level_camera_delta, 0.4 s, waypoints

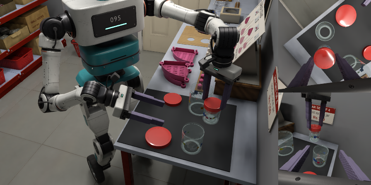R 51 618 659, 93 34 -9, -10 -1 -100, 91. L 253 608 704, 0 100 0, -66 0 75, 67. Base. Camera 814, -3 62 78, 100 4 0

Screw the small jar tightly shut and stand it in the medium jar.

R589529502500503496500 L435490460499449500490 B500500500
